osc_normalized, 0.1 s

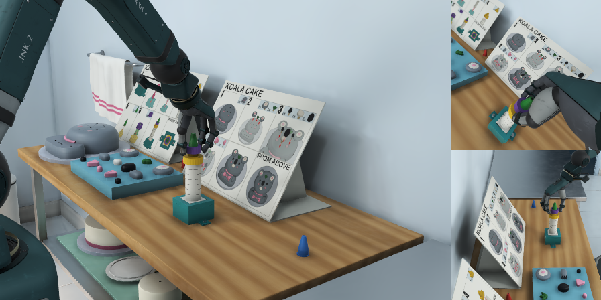R 609 232 969, -1 21 -98, 100 9 1, 38, tips 15 19 124, 21 71 126, 4 73 125. Base. Camera -116 -687 1285, 64 72 -27, 75 -66 1

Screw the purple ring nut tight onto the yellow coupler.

[-0.004, 0.004, 0.001, -0.182, -0.083, 0.268, 0.20, 0.000, 0.000, 0.000, 0.000, 0.000, 0.000, 0.000, 0.000, 0.000, 0.000, 0.000, 0.000]
